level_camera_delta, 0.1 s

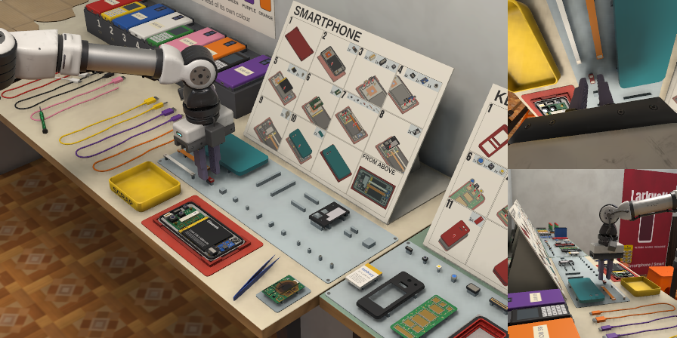R -131 919 1366, 2 100 -1, 77 -1 64, 19. Camera 949, -3 56 83, 100 5 0

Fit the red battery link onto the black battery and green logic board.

R500504500501501501500
